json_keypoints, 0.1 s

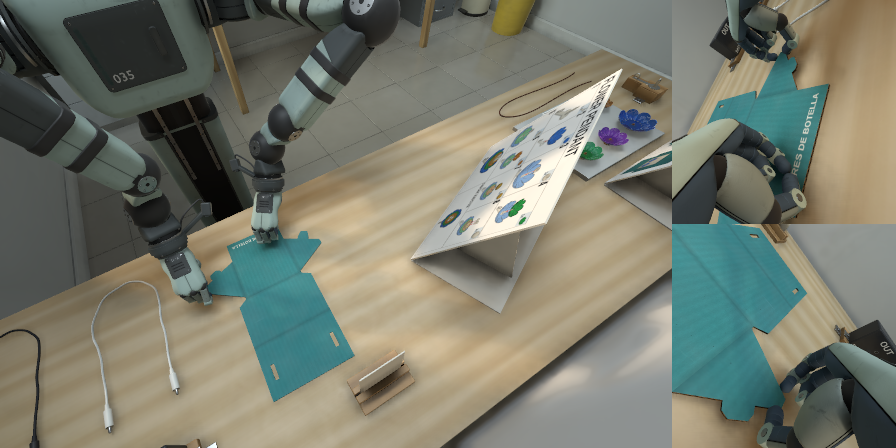R 442 -78 9, 1 0 -100, 100 -1 1, 8, tips 13 24 90, 15 53 92, 5 37 57, -9 34 51. L 369 81 0, 0 0 -100, -81 58 0, 0, tips 14 -32 90, 16 -47 91, 5 -36 62, -9 -34 55. Base. Camera 805 54 608, -52 24 -82, 47 88 -5
{"right": {"points": [440.5, -77.8, 129.4, 427.4, -77.6, 9.3, 455.7, -77.9, 9.5], "thumb": [13.2, 24.0, 90.3], "index": [14.7, 53.0, 91.7], "middle": [5.4, 36.6, 56.9], "ring": [-8.5, 33.8, 51.1]}, "left": {"points": [369.2, 81.5, 120.0, 361.0, 86.8, 0.0, 377.3, 75.2, 0.0], "thumb": [14.3, -31.5, 90.4], "index": [15.6, -46.5, 91.2], "middle": [4.9, -36.5, 62.4], "ring": [-8.7, -34.2, 55.0]}, "base": [0.0, 0.0, 0.000]}

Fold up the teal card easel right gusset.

{"right": {"points": [440.6, -73.8, 139.5, 429.1, -73.4, 19.5, 453.8, -73.6, 19.6], "thumb": [13.7, 24.9, 89.8], "index": [15.2, 51.6, 90.8], "ring": [-8.5, 33.7, 50.9]}, "left": {"points": [368.7, 81.3, 113.4, 359.5, 87.7, -6.5, 376.6, 75.6, -6.7], "thumb": [15.2, -30.7, 92.1], "index": [13.7, -51.7, 95.2], "middle": [4.8, -36.4, 63.0], "ring": [-8.7, -34.2, 54.9]}}
